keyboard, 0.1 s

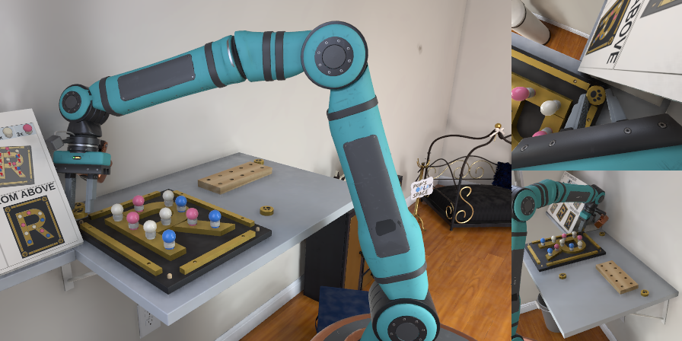R -384 383 832, -3 93 -37, -100 0 9, 33. Camera 437, 0 33 94, 100 -1 0

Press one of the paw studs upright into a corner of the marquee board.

> x10
